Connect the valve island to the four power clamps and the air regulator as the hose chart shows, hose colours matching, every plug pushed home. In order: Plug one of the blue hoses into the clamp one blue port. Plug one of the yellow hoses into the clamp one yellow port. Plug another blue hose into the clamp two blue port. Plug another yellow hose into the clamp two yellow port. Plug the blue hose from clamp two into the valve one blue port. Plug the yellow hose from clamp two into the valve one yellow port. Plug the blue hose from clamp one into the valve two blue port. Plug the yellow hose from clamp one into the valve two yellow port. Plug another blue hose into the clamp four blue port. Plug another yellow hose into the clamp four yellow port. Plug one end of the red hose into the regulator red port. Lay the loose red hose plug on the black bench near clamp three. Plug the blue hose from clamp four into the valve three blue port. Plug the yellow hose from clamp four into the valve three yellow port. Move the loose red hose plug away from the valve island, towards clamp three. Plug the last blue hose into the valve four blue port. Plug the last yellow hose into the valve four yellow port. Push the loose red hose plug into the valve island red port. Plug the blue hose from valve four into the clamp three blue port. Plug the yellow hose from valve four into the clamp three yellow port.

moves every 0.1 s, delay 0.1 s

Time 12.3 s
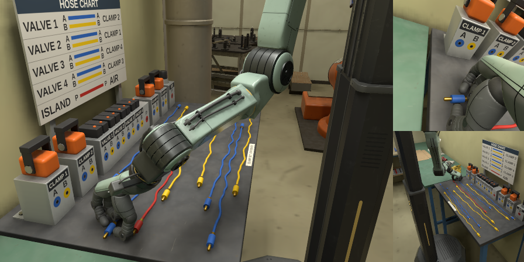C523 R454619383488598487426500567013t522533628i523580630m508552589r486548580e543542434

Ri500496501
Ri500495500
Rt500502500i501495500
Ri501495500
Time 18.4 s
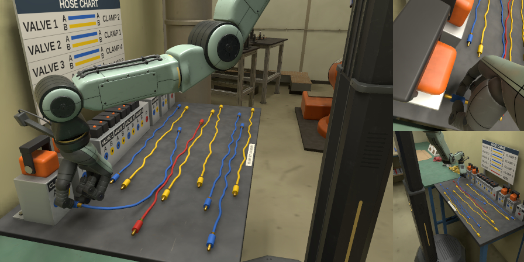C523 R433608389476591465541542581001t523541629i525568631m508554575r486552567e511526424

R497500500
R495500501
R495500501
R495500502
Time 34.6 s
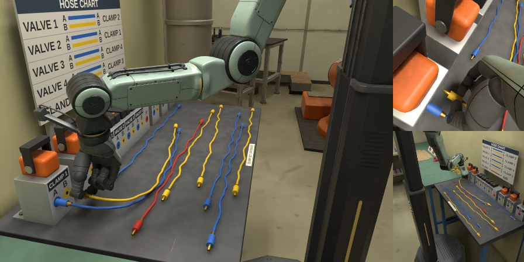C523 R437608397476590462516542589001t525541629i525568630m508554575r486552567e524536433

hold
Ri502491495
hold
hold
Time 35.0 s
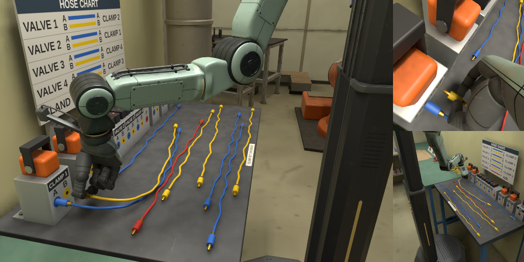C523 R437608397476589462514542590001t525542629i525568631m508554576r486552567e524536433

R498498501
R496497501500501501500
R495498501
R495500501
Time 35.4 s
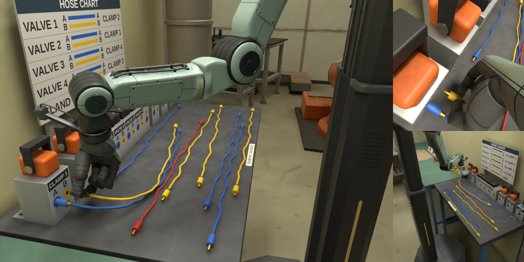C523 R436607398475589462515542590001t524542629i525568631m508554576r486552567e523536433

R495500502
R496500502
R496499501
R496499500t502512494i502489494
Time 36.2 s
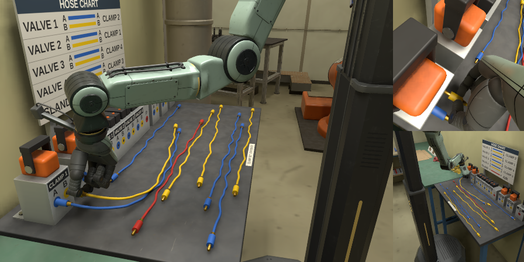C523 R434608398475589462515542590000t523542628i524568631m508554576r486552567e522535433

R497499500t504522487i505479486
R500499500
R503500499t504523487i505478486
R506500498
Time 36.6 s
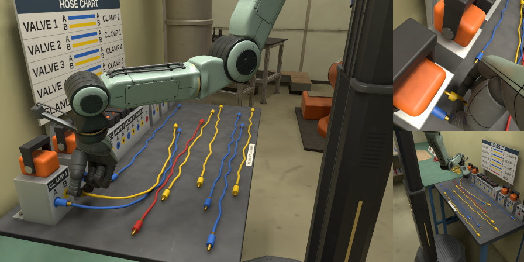C523 R434607398475589462515542590000t524542628i524568631m508554576r486552567e523536433

R508500498t503520490i504481489m500500499
Rt503515492i503485491m500500498r500501499
R502500500t502511495i502489494
hold
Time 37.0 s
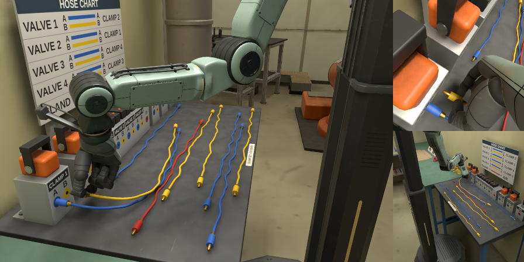C523 R436608398475589462515542590000t524542628i526568631m508554574r486552566e524536433

Rm500500501
hold
Rr500499501
R501500500500502498500
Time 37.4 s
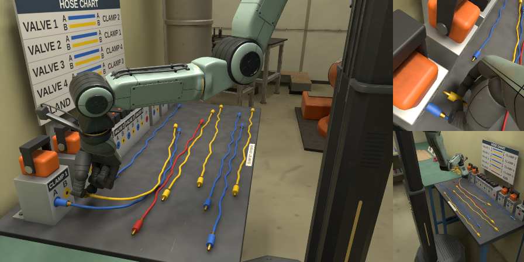C523 R436608398475589462515542590000t524542629i524568631m508554575r486552566e524536433

R501500499499504496500
R501501499499505496500
R501502499499505496500
R500500499499504497500
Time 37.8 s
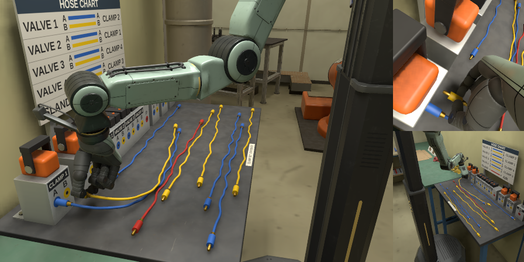C523 R437608397478590463523542588000t523542629i524568631m508554575r486552567e521535432

hold
hold
R501500501501498502500
R500500501501497504500
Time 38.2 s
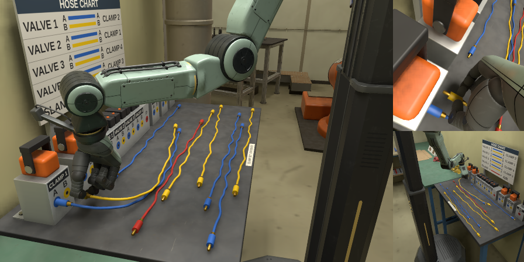C523 R437608397478590463525542587000t523542629i524568631m508554575r486552567e521535432

R500500500501498503500
hold
hold
R497500500
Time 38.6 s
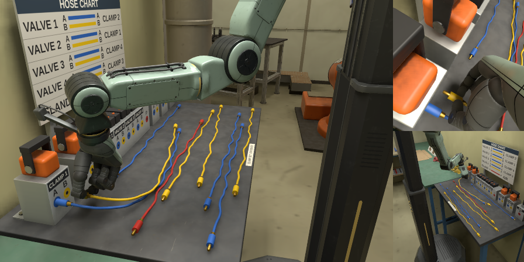C523 R437608397476590463521542588000t523542629i524568631m508554575r486552567e522535432

R495500501
R495500502
R495500501
R495499501
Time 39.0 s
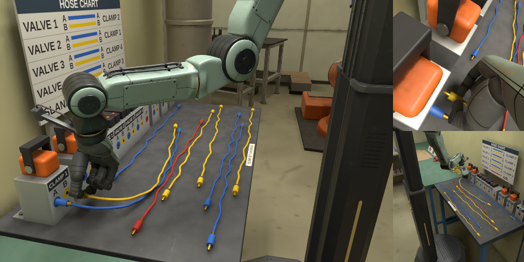C523 R435608398476590463521542588000t523542629i524568631m508554575r486552567e520534432

R496500501
R497500501
R497499501
R497499501
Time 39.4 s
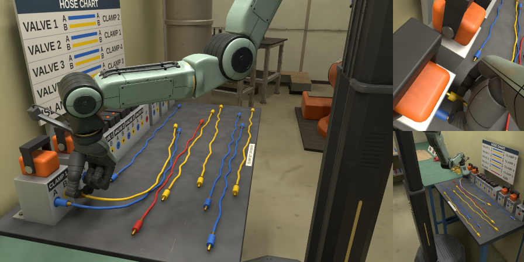C523 R433608398476590463521542588000t523542629i524568631m508554575r486552567e519534432

R498500500t503513494i503487492m500500501
Rt503516492i503484490
Rt503518491i504482489
Rt503520489i503479486
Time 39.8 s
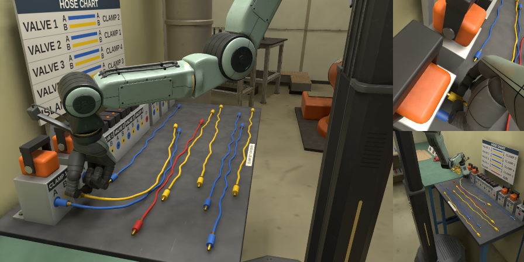C523 R433608398476590463521542588000t524543629i527568631m508554576r486552567e519534432

R495498500499503500500t503522487i502477484
R493499501498507498500t504523487
R491499501497509496500
R490499502497510495500
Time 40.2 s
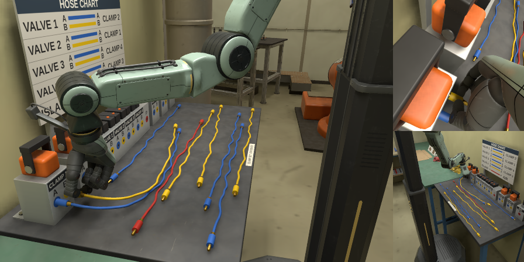C523 R431608398475590463530543585000t522543628i525569631m508554576r486552567e515531431

R489499503497510496500
R487499503497510496500
R485498503498508497500t505522486
R484498504498506498500
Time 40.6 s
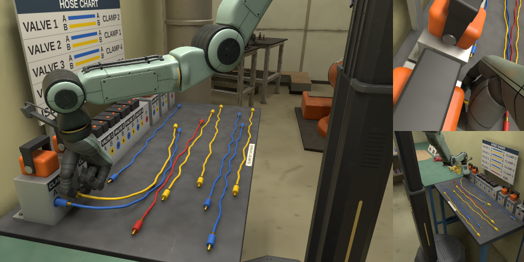C523 R430608398475590463543544579000t519543628i525569631m508554576r486552567e509527430

R487498504
R489498503
hold
hold
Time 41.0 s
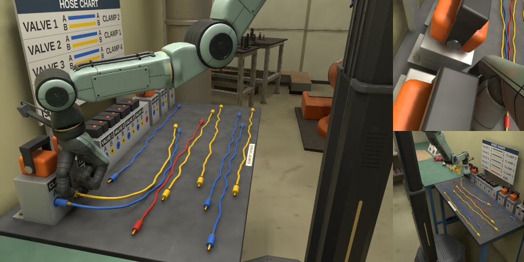C523 R428608399476590463546544577000t515544628i525569631m508554576r486552567e507526430

R497499501
R503500499500500500500
R504500499
hold
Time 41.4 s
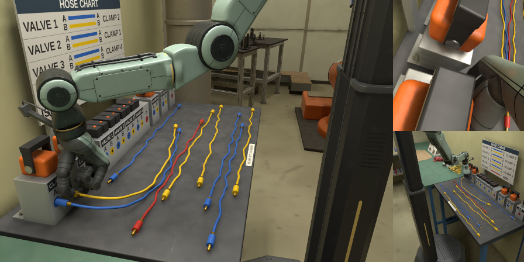C523 R429608399475590463546545577000t516543628i526568631m508554576r486552567e509527430

hold
R502500500
hold
hold
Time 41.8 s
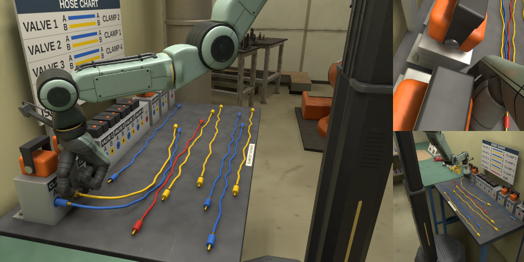C523 R429608399475590463546544577000t517543628i526568631m508554576r486552567e509527430

Rt504512494i501488493
Rt499500500i500499500
Rt500499500i501500500
Ri501501500
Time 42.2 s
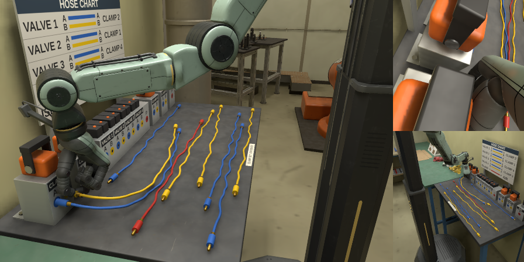C523 R429608399476590463546544577001t516541628i525569632m508554576r486552567e509527430

Rt501500500i500501500
Rt501499500i500501500
Rt500495499i499505499m500500501r500500501
Rt503491500i499510499m500499506r500498506
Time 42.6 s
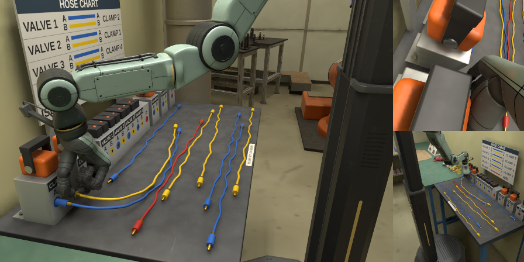C523 R430608399476590463546544577003t517541628i525570632m508554576r486552567e509527430

Rt504492500i498510498m500500507r500497508
Rt504497501i499504500m500500507r500497508
Rt502501500i499500500m500500507r500499506
Rt501502500m500499506r500500504
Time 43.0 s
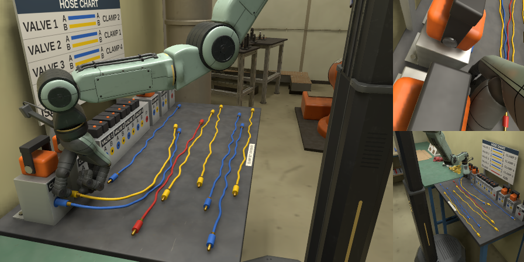C523 R430608398476590463546544577015t521533629i524580630m508554584r486548576e509527430

Rr500500503
Ri500499500m500499502
hold
R503495502t500497500i499502500
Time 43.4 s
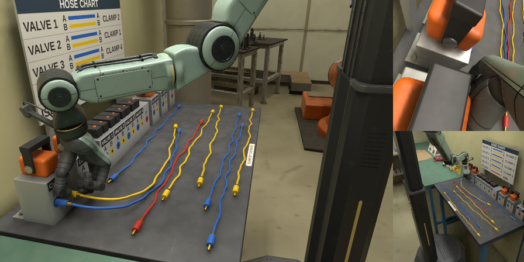C523 R430608398476590463546544577012t522535628i523578631m508553589r486548579e509527430

R507487505
R511484510503499501500i500502500
R513487518508497502500
R514491525513495503500
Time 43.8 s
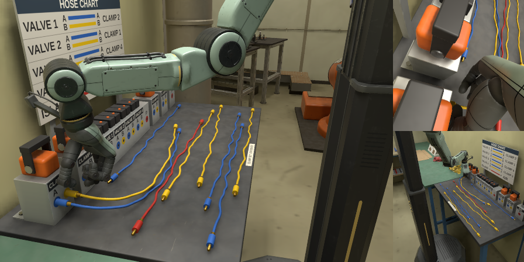C523 R434602404475591468544540580016t522532628i523580631m508552589r486548579e516532433

R515495532518494505500
R516499534521493507500
R516503533522492508500
R514509532520493508500
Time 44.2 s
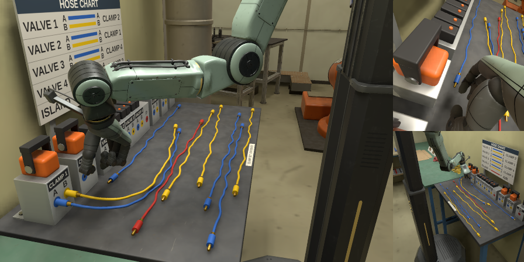C523 R441602421467594495530516594016t522532628i523580631m508552589r486548579e528538436

R513515530517494507500
R512518526513496506500
R509517520509497505500
R506512513506498503500
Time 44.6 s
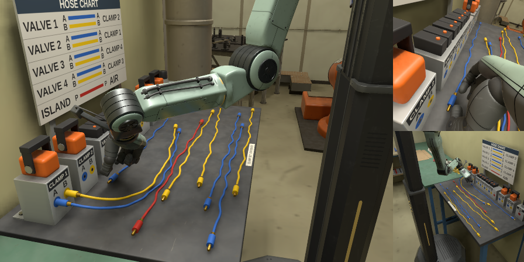C523 R446609432460591509524501597016t522532628i523580631m508552589r486548579e537542440

R503505505
hold
hold
hold
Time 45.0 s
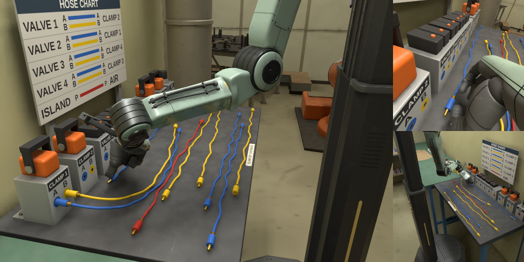C523 R446609432459591510523500597016t522532628i523580631m508552589r486548579e538542440

R494504501
R487509502
R484511502
R484512501
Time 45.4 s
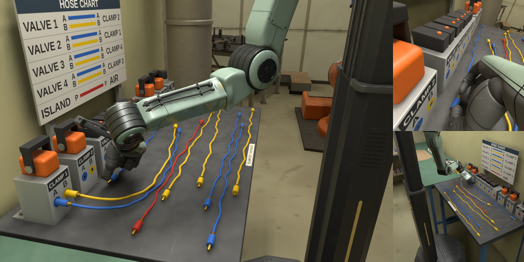C523 R440613433459591510524500597016t522532628i523580631m508552589r486548579e533541438

R488512501
R493510501
R498509500
R500508499500498500500
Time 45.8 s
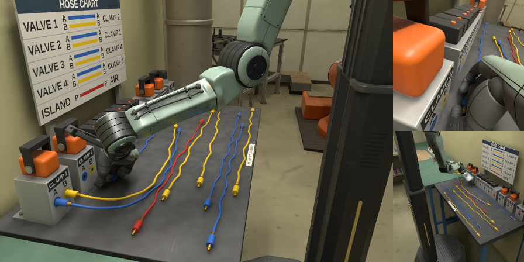C523 R437618433459591510523500597016t522532628i523580631m508552589r486548579e528539436

R503506499501493499500
R507502500501487497500
R509500500501484496500
R509501500501484496500
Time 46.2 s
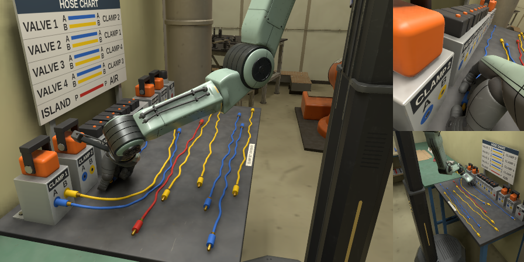C523 R440619433462592505507498600016t522532628i523580631m508552589r486548579e535541440

R507501500501484496500
R507501501501483496500t500500501
R507501501501483496500
R508502501502484496500
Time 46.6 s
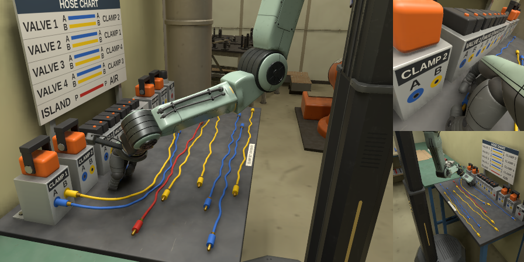C523 R443619432468595497481497598015t523532629i523580631m508552589r486548579e544544445

R508502501502484496500
R507502501501483496500t498500501
R507502501501483496500
R507502502501484496500
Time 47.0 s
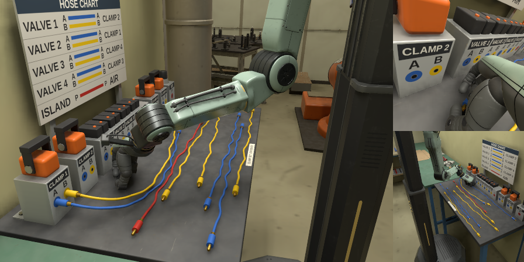C523 R447619432477597491454497589014t523533629i523580631m508552589r486548579e552546450

R506503502501484496500t498499501
R506503502502484496500t498498501
R507503503502484496500
R506503503501485496500t497497501
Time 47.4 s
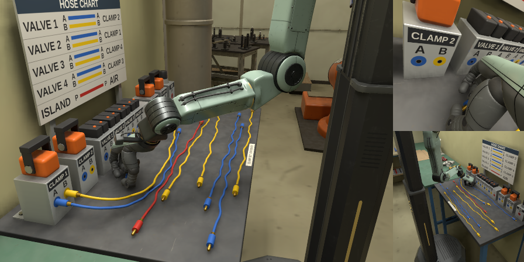C523 R449619433484598488436499577014t523533629i523580631m508552589r486548579e558547453

R504502502501490498500
hold
hold
Rt500500501i500498500
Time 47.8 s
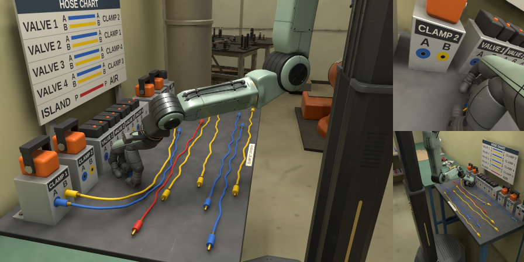C523 R450619433487598488429499571015t521533628i523580631m508552589r486548579e560547454

Rt500504500i500495500
Rt501504500
Ri501495500
R500502501t501503500i501495500
Ri500495500
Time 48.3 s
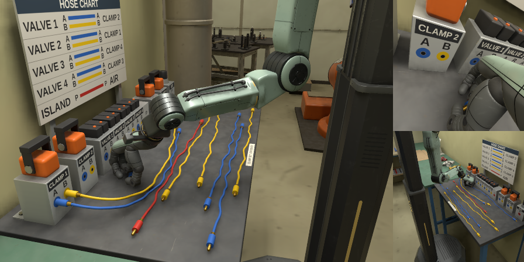C523 R450619433487598488429499571008t522536628i524574630m508552589r486548579e560547455

Rt500502500i500495500
Rt499502500i500495500
Rt500503500i501495500
Ri501495501
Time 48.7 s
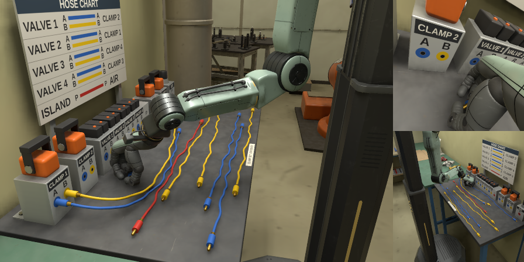C523 R450619433487598488429499571002t522539628i525568630m508552589r486548579e560547455

Rt500504501i501496501
Rt500504501i500496500
Rt500504501
Rt500504500
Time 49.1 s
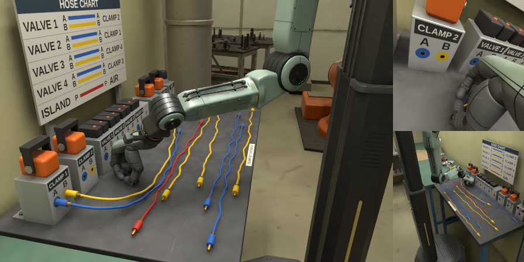C523 R450619433487598488429499571000t523544628i525563631m508552589r486548579e560547455

Rt499504500
Rt499504500
Rt500504500
hold
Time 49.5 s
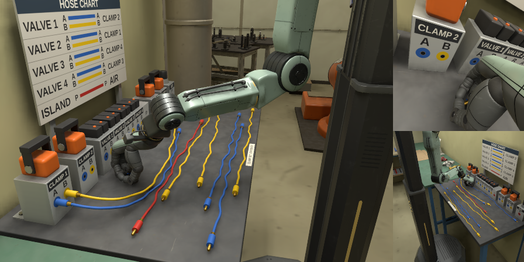C523 R450619433487598488429499571000t522547628i525563631m508552589r486548579e560547455

Rt501503498i501496498
Rt502511493i503487492m500500497r500501497
Rt503519488i504480486m500500496r500500496
Rt503521487i505479485
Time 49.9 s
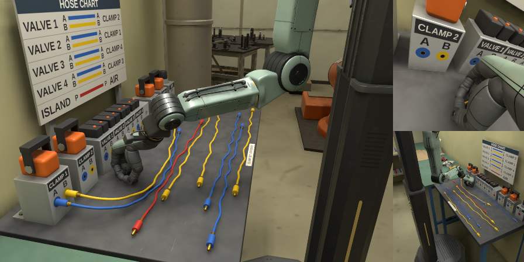C523 R450619433487598488429499571000t523548628i525562630m508552588r486549578e560547455

Rm500500496r500500497
Rt503521487m500500496r500500497
R500501500t504521487m500500496r500500497
Rm500500496r500501497
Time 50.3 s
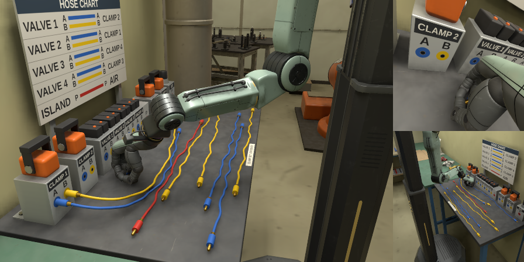C523 R450620433487598488429499571000t522549627i526561630m508553582r486548573e560547455

Rm500500496r500501497
Ri505481486
Rt503513492i503489491m500500501r500499501
Rt501497500i500506498m500498505r500499506
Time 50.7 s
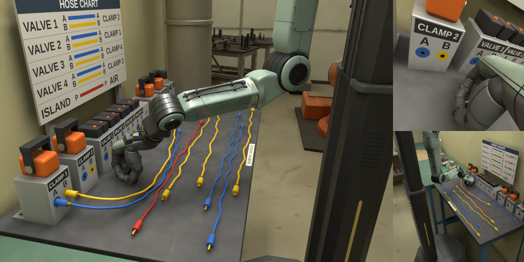C523 R450620433487598488429499571000t522549627i525561630m508553578r486549570e560547455

Rt500485502i498518501m500500509r500499507
Rt500483504i498518502m499501506r500500507
Rt500484504i498513502m499501505
Rt500489502m500500504
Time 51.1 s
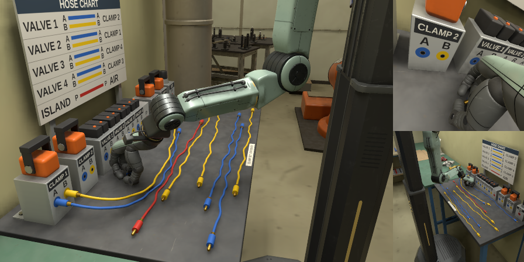C523 R450619433487598488429499571010t523536628i524579630m508553587r486548579e560547455

Ri499502500m500500503
R500501500t499494501i499502500
R501493501500500499500
R503484502t500501500i501497499m500500499
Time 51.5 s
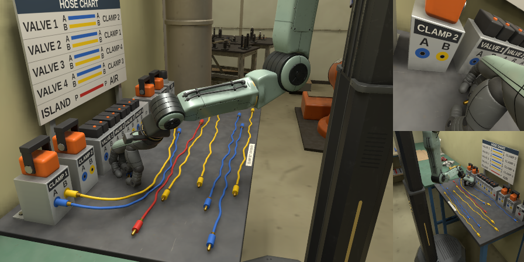C523 R450618434488599488429500571019t522529629i523581630m508552590r486548579e560547455

R508480507t500509497i501491497m500500497r500500497
R513482512t501515495i502486495m500500496r500500496
R512487512t500501500i500502501m500500501r500500501
R508492509i499507503
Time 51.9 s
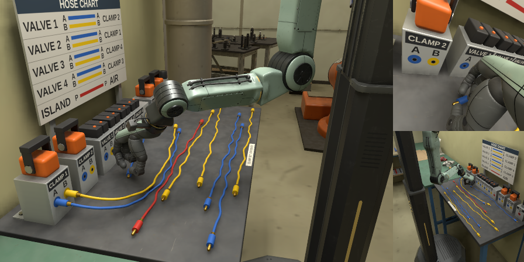C523 R454611437488599488429500571003t523540626i525571627m508552586r486549576e566547457

R504496505
Rt500497501
hold
hold
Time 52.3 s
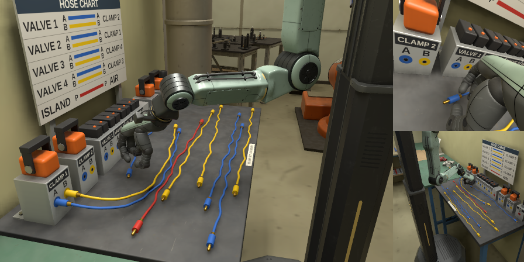C523 R456610439488599488429500571014t522533628i523580631m508552589r486548580e568547458

R497502500500508500500
R494504500500516500500
R492505499500518500500
R492506498500518500500
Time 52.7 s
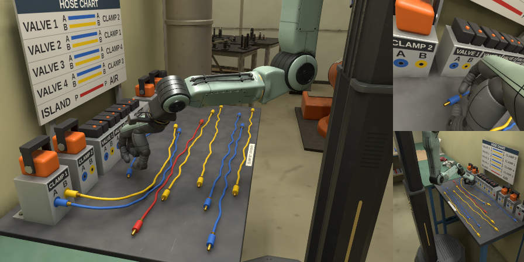C523 R454611439486598490444500583014t522533628i523580631m508552589r486548580e561547455

R493505499500519500500
R493505499500519500500
R493505499501518500500
R494506499500517499500
